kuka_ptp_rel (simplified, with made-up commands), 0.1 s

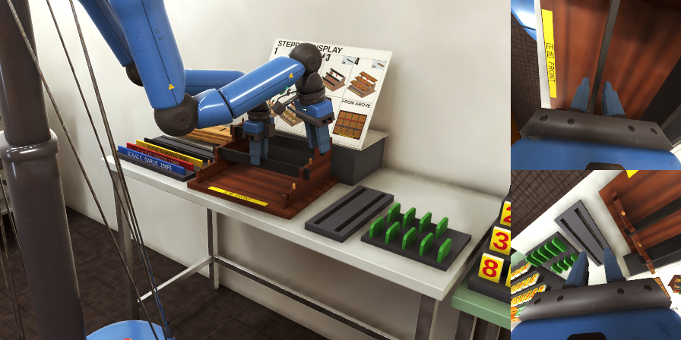R joints 10 7 107 2 -100 -8, 514 -282 213, 24 -1 -97, 2 100 0, 30. L joints -32 21 68 0 -89 -34, 488 -40 98, 0 -1 -100, 91 41 0, 26. Torso joints 845. Base. Camera -240 -1192 636, 49 78 -39, 85 -53 0

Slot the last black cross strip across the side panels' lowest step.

L: PTP_REL {A1 0.02, A2 -0.07, A3 0.83, A4 0.01, A5 -0.77, A6 -0.02}
